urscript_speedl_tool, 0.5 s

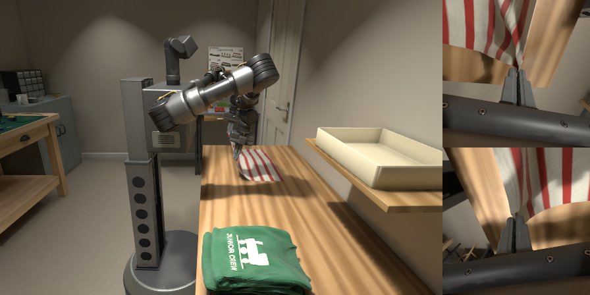R 82 443 1097, -23 97 -2, 97 23 5, 3. L 61 442 1517, -21 97 -11, -97 -22 -5, 2. Base. Camera 566, 1 34 94, 100 -2 0

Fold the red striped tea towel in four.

speedl(in_tool([-0.002, 0.059, 0.012, 0.04, 0.00, 0.00]), a=5) # right
rq_move(246) # right
speedl(in_tool([0.004, -0.059, 0.013, -0.05, -0.02, 0.01]), a=5) # left
rq_move(255) # left
set_base([0.000, 0.000, 0.000])
